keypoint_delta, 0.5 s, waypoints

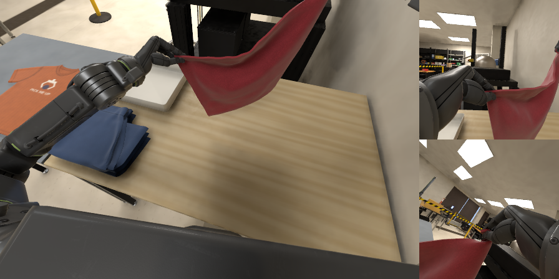R 240 120 455, -63 57 52, -31 -81 50, 0, tips 12 36 104, 19 42 106, 3 40 106, -11 38 102, -23 40 92. L -74 269 413, 81 47 34, 6 52 -85, 0, tips 12 -35 104, 18 -42 106, 3 -40 106, -11 -38 103, -23 -40 92. Base. Head 8 58. Camera 601, 0 85 53, 100 0 0

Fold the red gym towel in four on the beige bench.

R504526509520502519525502522t506535478i496479489m503488492r500500500l500500500 L508452492461520548459509551t506466478i497521489m501511493r500500500l500500500 B500500500 E501500
